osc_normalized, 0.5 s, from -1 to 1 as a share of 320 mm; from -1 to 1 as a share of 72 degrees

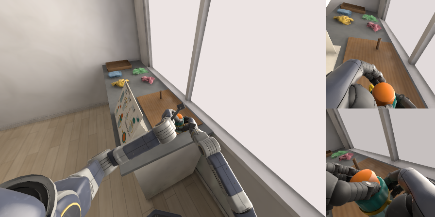R 567 -8 128, 37 74 -56, 92 -35 15, 52, tips 12 14 124, 20 81 126, 4 82 125, -12 79 121, -27 76 109. L 560 4 189, 53 -56 -63, -73 -68 -1, 39, tips 17 -20 124, 23 -73 125, 7 -74 125, -10 -43 56, -22 -42 51. Base. Head 10 40. Camera 117 14 624, 75 13 -65, 17 -99 0

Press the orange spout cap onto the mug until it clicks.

[0.000, 0.000, 0.000, 0.000, 0.000, 0.000, 0.23, 0.003, 0.001, -0.001, 0.000, 0.000, 0.000, -0.002, 0.002, 0.003, -0.001, 0.004, 0.002, 0.000, 0.000, 0.000, 0.000, -0.001, -0.017, 0.000, 0.000, 0.000, 0.51, 0.000, 0.000, 0.000, 0.000, 0.000, 0.000, 0.000, 0.000, 0.000, 0.000, 0.000, 0.000, 0.000, 0.000, 0.000, 0.000, 0.000, 0.000, 0.000, 0.000]
